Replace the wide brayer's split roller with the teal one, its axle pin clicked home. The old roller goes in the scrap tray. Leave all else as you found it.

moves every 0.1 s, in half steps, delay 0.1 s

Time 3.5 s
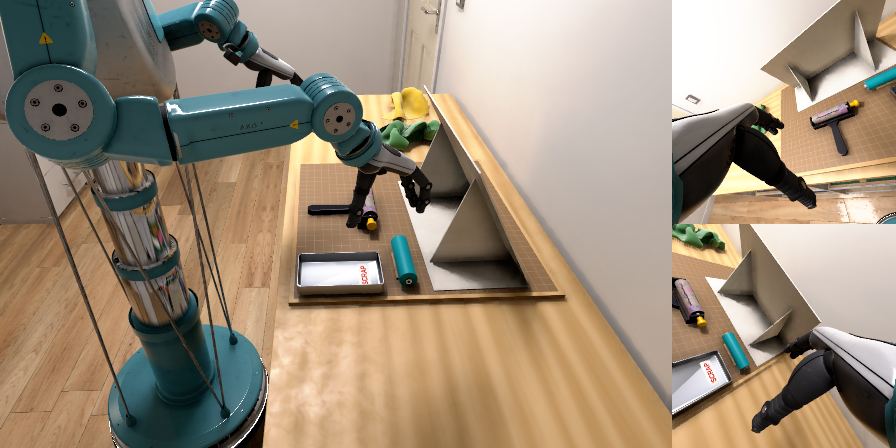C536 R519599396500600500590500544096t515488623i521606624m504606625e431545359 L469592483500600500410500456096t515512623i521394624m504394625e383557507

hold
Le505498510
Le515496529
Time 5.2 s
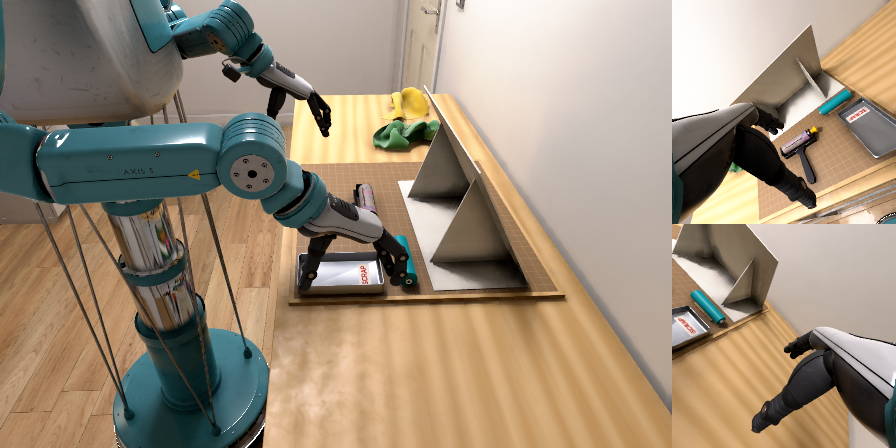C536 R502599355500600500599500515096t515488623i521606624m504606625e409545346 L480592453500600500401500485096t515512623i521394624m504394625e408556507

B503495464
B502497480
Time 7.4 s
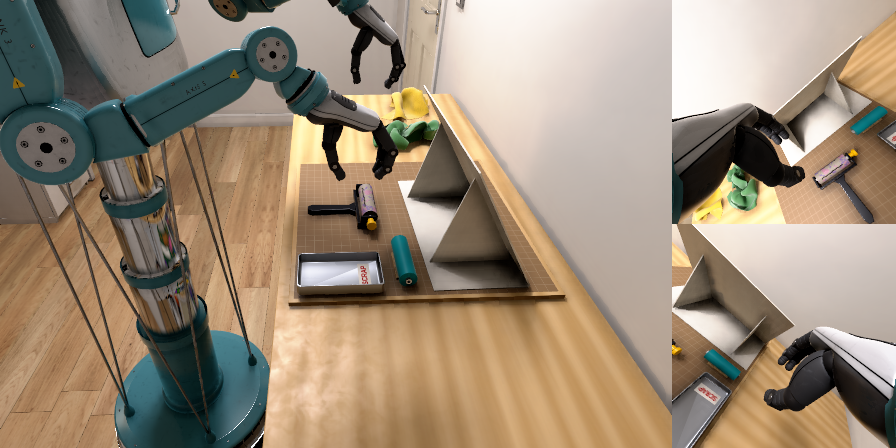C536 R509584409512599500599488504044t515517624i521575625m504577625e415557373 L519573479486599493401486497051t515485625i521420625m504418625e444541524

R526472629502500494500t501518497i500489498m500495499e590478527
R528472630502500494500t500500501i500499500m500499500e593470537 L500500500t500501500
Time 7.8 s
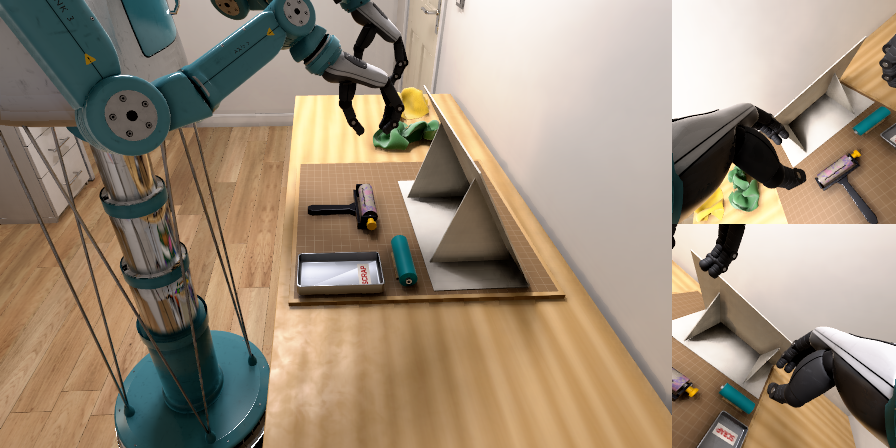C536 R516578437517599500599483503031t515525624i521569625m504573625e434552380 L520573480486599493401486497054t515487625i521419625m504418625e445540525

R521478600502500494500e536478576
R514484571
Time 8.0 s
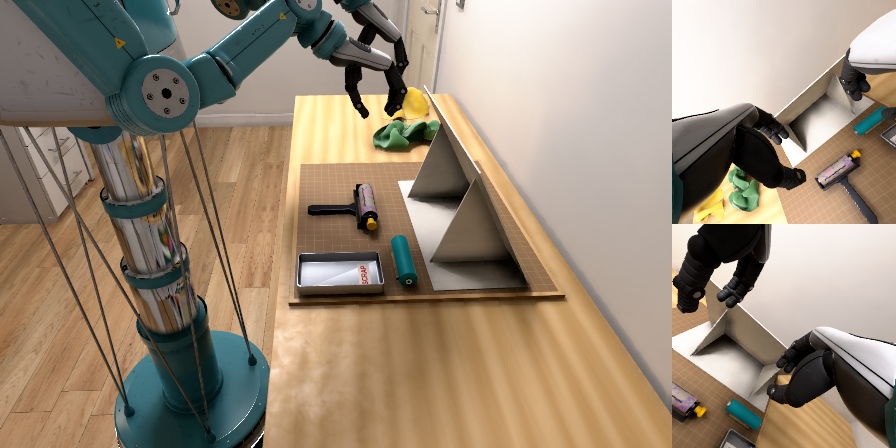C536 R519576449519598500598481503032t515525624i521570625m504572625e442549388 L520573480486599493401486497054t515487625i521419625m504418625e445540525

R506490542
R502496518501498498500
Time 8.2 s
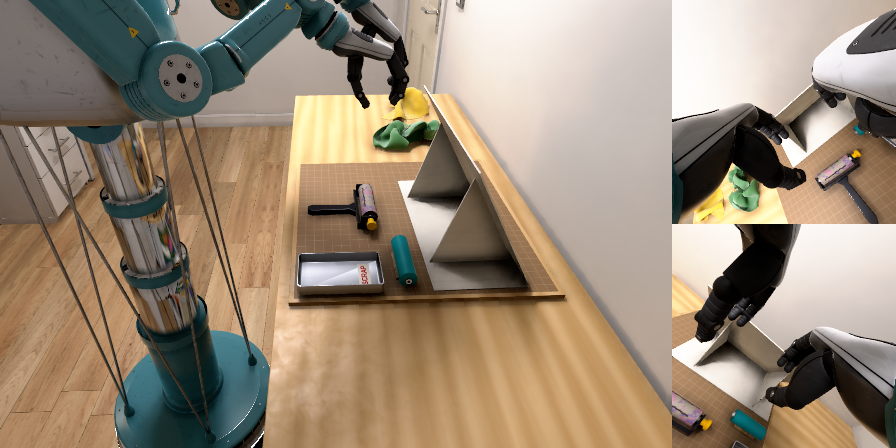C536 R520574455520598500598480503037t515521624i521573625m504573626e444547395 L520573480486599493401486497054t515487625i521419625m504418625e445540525

hold
hold
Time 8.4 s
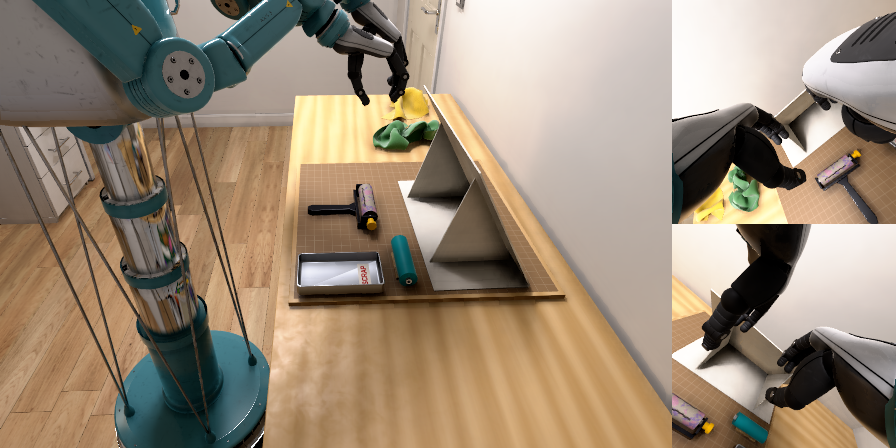C536 R520574457520598500598480503037t515521624i521573625m504573626e445547397 L520573480486599493401486497054t515487625i521419625m504418625e445540525

R500500500
hold
R500504500 L500506500
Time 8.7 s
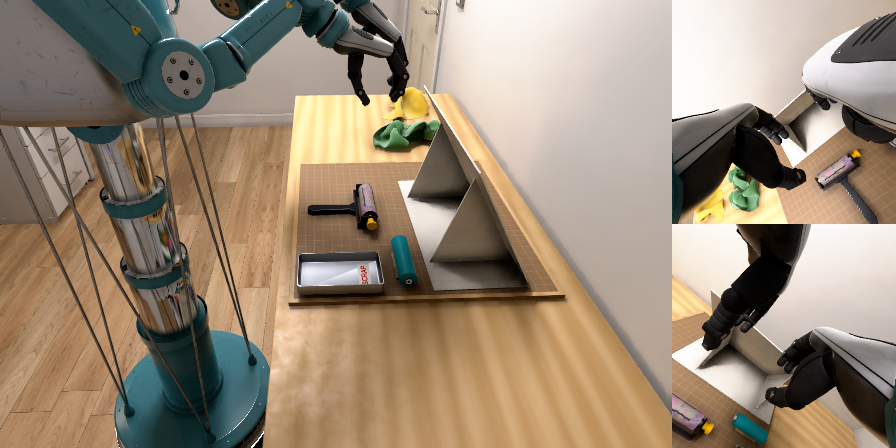C536 R520574457520598501598480503037t515521624i521573625m504573626e445547397 L520573480486599493401486497054t515487625i521419625m504418625e445540524

R500512500e500514500 L500514500e497518493
R500522500e502526501 L500522500e498530492
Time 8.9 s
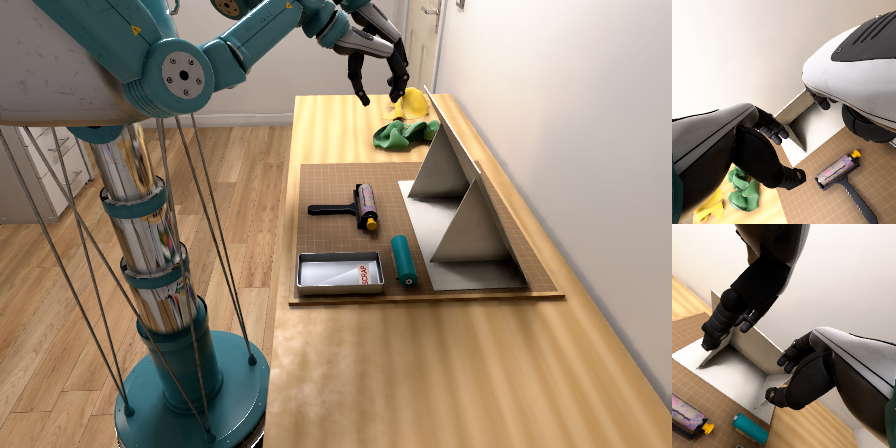C536 R520574457521598501598479503037t515521624i521573625m504573626e444547397 L520573480486599493401486497054t515487625i521419625m504418625e445540525

R500532500e502534501 L500530500e500538493
R502538501e500538500 L502538501e499542494
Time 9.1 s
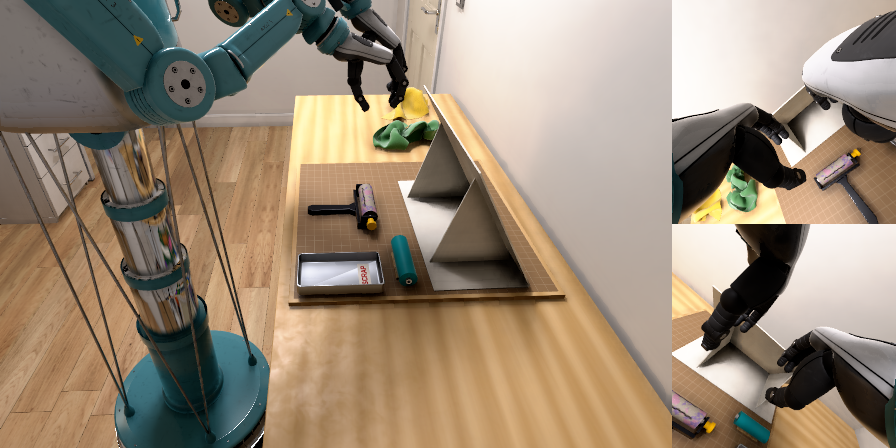C536 R520578457520598501598480503037t515521624i521573625m504573626e444550397 L520576480486599493401486497054t515487625i521419625m504418625e444543524

R500546500e500542500 L500548500e497548493
R500552500e498544499 L500554500e495550492
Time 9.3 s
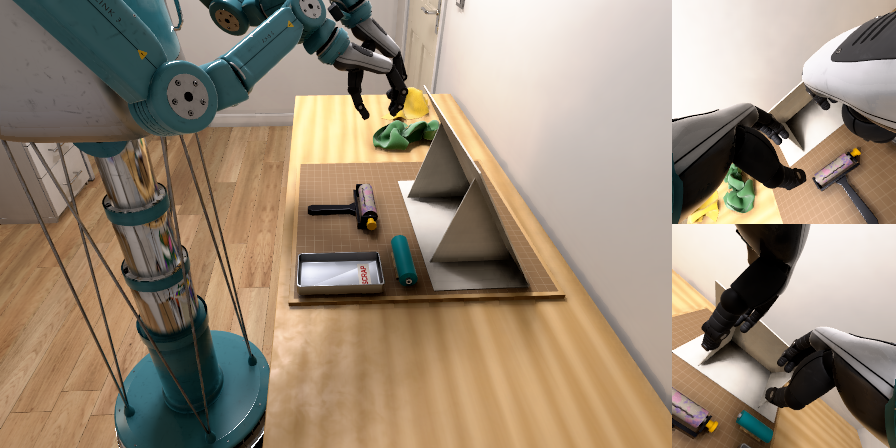C536 R520582457520598501598480503037t515521624i521573625m504573626e445554397 L520581480486599493401486497054t515487625i521419625m504418625e444548523

R500548500e498544499 L500548500e496548495
R500546500e500544500 L500544500e498546496
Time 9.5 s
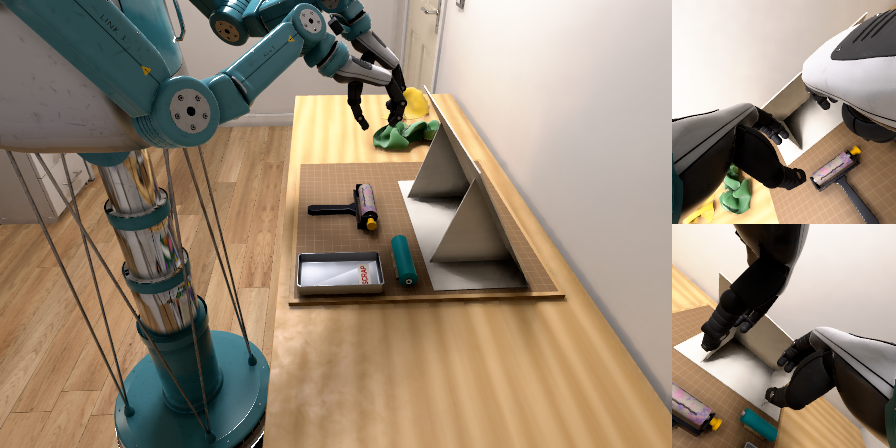C536 R520588457520598501598480503037t515521624i521573625m504573626e444558396 L520587480486599493401486497054t515487625i521419625m504418625e443553522

R500544500e501544498 L500542500e499544497
R500540500e503542499 L500540500e501544498
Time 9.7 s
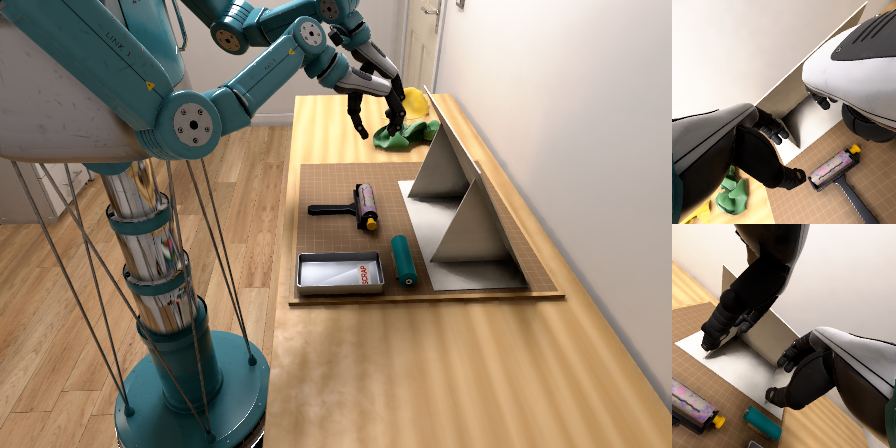C536 R520593457520598501598480503037t515521624i521573625m504573626e444563396 L520592480486599493401486497054t515487625i521419625m504418625e443558522

R500538500e503542499 L500538500e502544497
R500542500e500544500 L500542500e501546496
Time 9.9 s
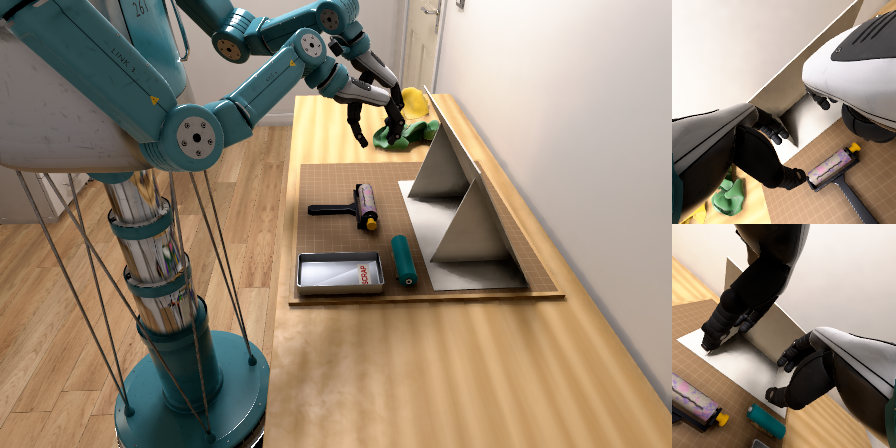C536 R520596457520598501598480503037t515521624i521573625m504573626e445568396 L520595480486599493401486497054t515487625i521419625m504418625e443563522

R500542500e500544500 L500542500e501546498
R500542500e501544498 L500542500e501546498
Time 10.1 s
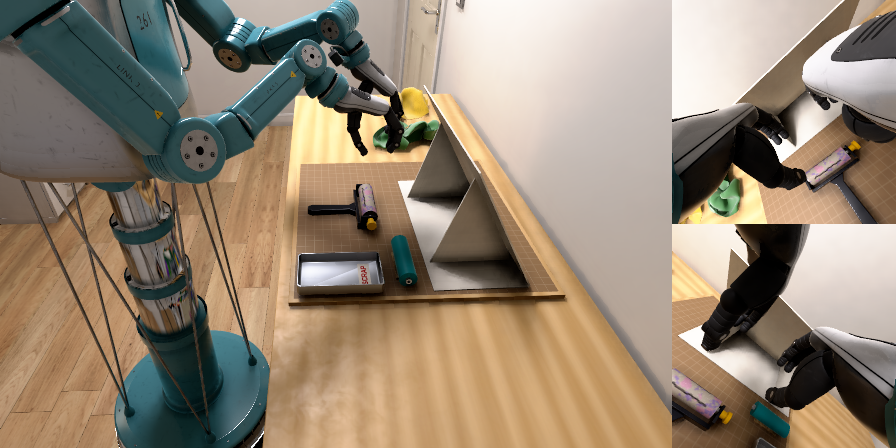C536 R520602457520598501598480503037t515521624i521573625m504573626e445573396 L520601480486599493401486497054t515487625i521419625m504418625e443568521

R500540500e503544499 L500540500e501544498
R501544498e501544498 L500544500499500502500e501546496
